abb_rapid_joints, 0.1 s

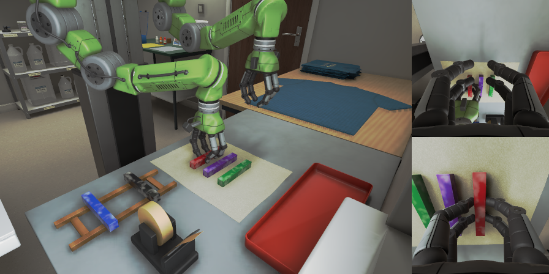R joints -30 -13 47 65 137 123 -12, 422 1 20, 0 0 -100, -100 1 0, 14, tips 18 -15 146, 18 15 146, -18 14 146, -18 -16 146. L joints -4 -22 80 57 116 153 -61, 471 171 167, 0 0 -100, 100 0 0, 23, tips 18 20 147, 18 -19 146, -18 -19 146, -18 19 146. Torso joints 754. Base. Camera 849 -459 425, -60 64 -48, 72 69 1
T_ROB_R: MoveAbsJ [-30.1,-13.0,47.4,64.9,137.3,123.3,-12.4], vmax, fine, tool0;
T_ROB_R: g_MoveTo 13.7;
T_ROB_R: Set_thumb [18.4,-15.1,145.7];
T_ROB_R: Set_index [18.4,14.6,146.1];
T_ROB_R: Set_middle [-18.4,14.1,145.9];
T_ROB_R: Set_ring [-18.4,-15.7,145.5];
T_ROB_L: MoveAbsJ [-4.0,-22.1,79.7,57.0,115.7,153.0,-60.7], vmax, fine, tool0;
T_ROB_L: g_MoveTo 23.2;
T_ROB_L: Set_thumb [18.4,20.0,146.9];
T_ROB_L: Set_index [18.4,-19.2,146.2];
T_ROB_L: Set_middle [-18.4,-19.2,146.2];
T_ROB_L: Set_ring [-18.4,19.3,146.4];
Set_torso [754.3];
Set_base [0.0,0.0,0.0];

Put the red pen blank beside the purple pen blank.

T_ROB_R: MoveAbsJ [-30.2,-12.9,47.4,64.9,137.3,123.4,-12.4], vmax, fine, tool0;
T_ROB_R: g_MoveTo 10.4;
T_ROB_R: Set_thumb [18.4,-15.2,145.8];
T_ROB_R: Set_index [18.4,14.6,146.2];
T_ROB_R: Set_middle [-18.4,14.2,146.0];
T_ROB_R: Set_ring [-18.4,-15.7,145.6];
T_ROB_L: g_MoveTo 23.7;
T_ROB_L: Set_thumb [18.4,20.1,146.9];
T_ROB_L: Set_index [18.4,-19.6,146.3];
T_ROB_L: Set_middle [-18.4,-19.6,146.3];
T_ROB_L: Set_ring [-18.4,20.3,146.3];
Set_base [-0.1,0.0,0.0];
